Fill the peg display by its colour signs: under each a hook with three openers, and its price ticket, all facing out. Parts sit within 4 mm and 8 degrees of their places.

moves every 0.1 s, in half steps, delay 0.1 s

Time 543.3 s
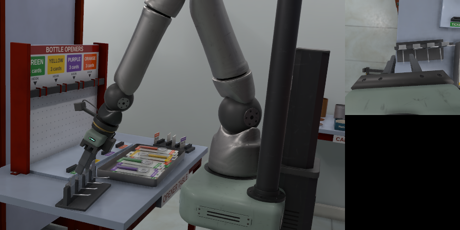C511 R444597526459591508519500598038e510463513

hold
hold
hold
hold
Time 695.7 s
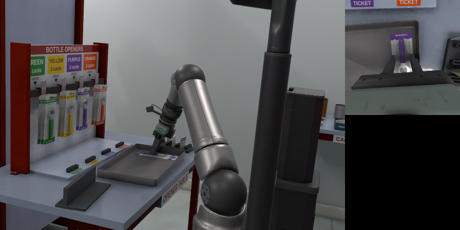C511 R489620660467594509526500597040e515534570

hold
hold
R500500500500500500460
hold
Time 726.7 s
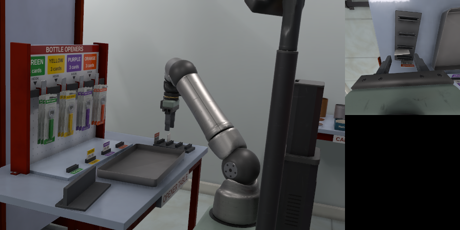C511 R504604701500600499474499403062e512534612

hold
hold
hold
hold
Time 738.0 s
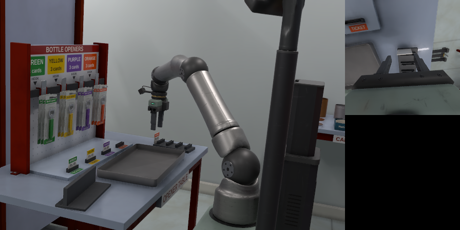C511 R490604700499600500538500593062e521531616

hold
R500500500
hold
hold
R500504500
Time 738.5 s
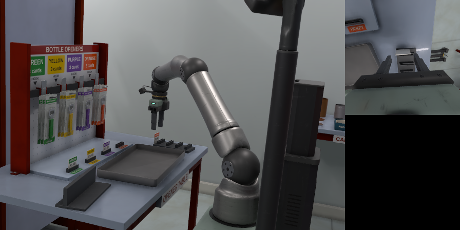C511 R490604700499600500538500593062e521531616

R500510500
R500522500
R502532501501502498500
R502538501
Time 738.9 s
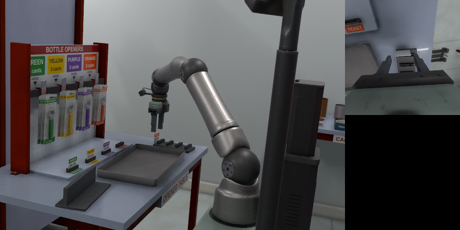C511 R490607701500600500538500593062e521532617

R500538500
R500526500
R500512500
R500504500
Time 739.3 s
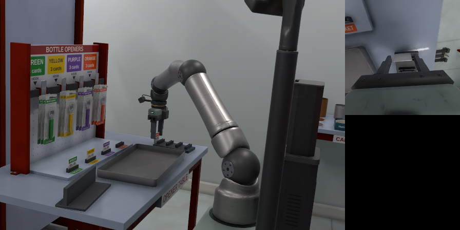C511 R490614701500600501538499592062e520533617

hold
hold
hold
R500500500500500500460
R500500500500500500460
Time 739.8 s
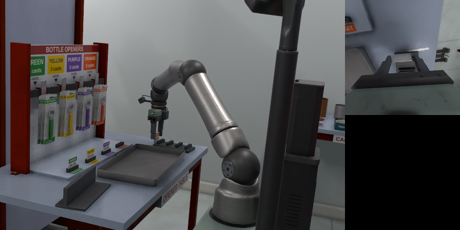C511 R490614701500600501538499592062e520533618

R500500500500500500460
R500500500498500499490
R500496500498500499490
R502490501500500500490
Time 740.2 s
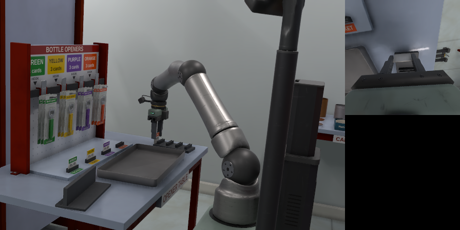C511 R490614701501600500538500592049e520534618

R502472501
R500448500
R497438495
R492442491
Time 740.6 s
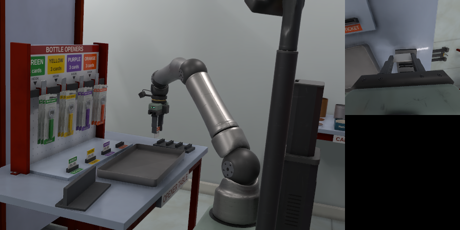C511 R490606701500600500538500592049e520532617

R477462474500498500500
R457484448500496500500
R436500426500496500500
R419506412500496500500e471476443
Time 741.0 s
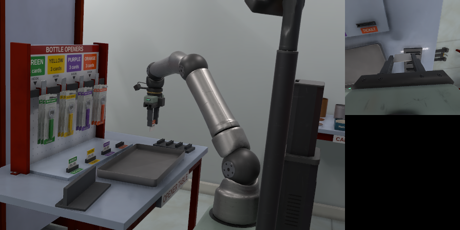C511 R483599692500600500537499593049e520528611

R414512415500496500500e466486450
R414518431500496500500
R426524458
R436528484
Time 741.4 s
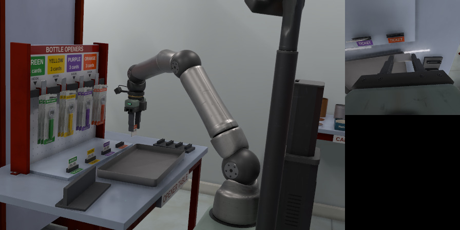C511 R465602676500600501534499594049e513525601

R448528504
R460522511
R474516510
R488508506
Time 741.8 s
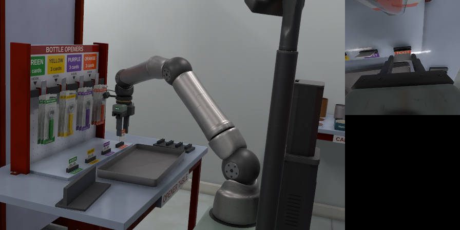C511 R454608676500600500534499594049e507531603

R496504502
hold
hold
hold
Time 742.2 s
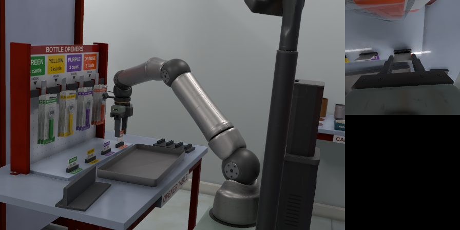C511 R453609676500600500534499594049e506533604

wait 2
R499502502500498500500
R497504503
R497508503
R500512500
R500514500
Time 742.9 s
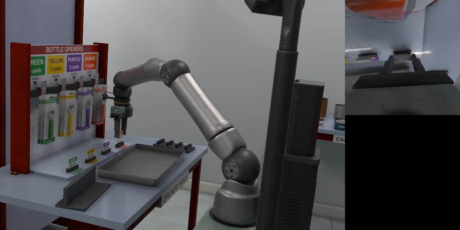C511 R453610677500600500533499594049e505533605

R500514500
R500514500
R500512500
R500510500
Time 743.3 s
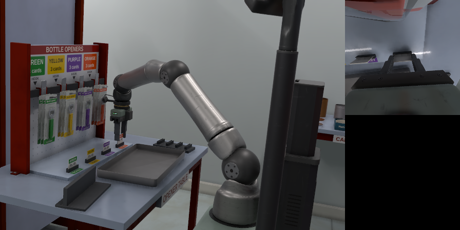C511 R453613677500600500533500594049e505534605

R500506500
hold
hold
R500500500500500500513
hold
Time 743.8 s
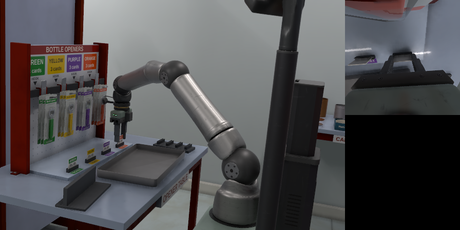C511 R453614677500600500533499594049e505534605

hold
hold
R503498500
R507494498
R522484492
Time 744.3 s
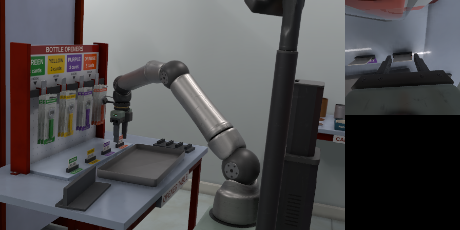C511 R453614677500600500533500594062e505534605

R544468484
R564448477
R578438473
R578440470
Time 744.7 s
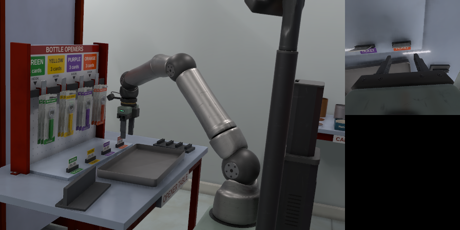C511 R462607674500600501533499594062e511526600

R570446474
R552460483
R529476490
R512490494
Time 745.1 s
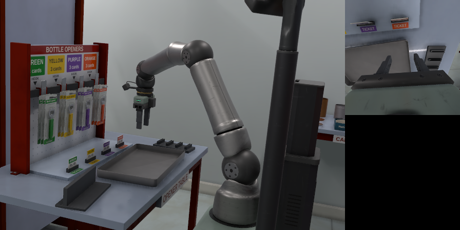C511 R476596669500600501533499594062e523515592

hold
hold
hold
hold
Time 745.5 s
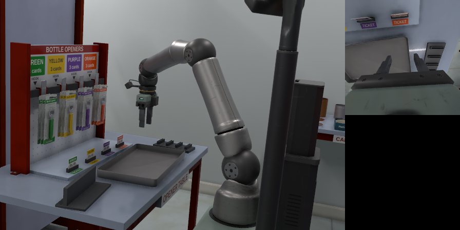C511 R479594668500600501533499594062e524514592

hold
hold
hold
hold
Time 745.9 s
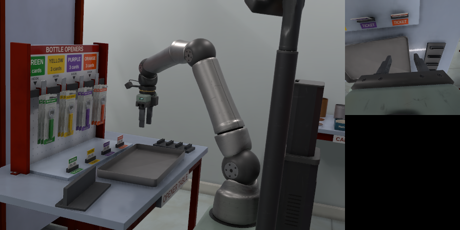C511 R479594668500600500533499594062e524514592

hold
hold
hold
hold
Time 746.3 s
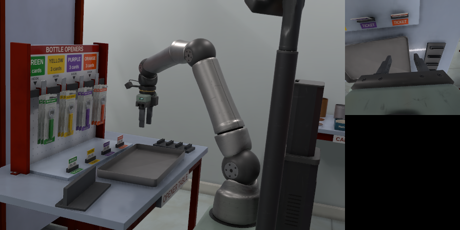C511 R479594668500600500533499594062e524514592

done
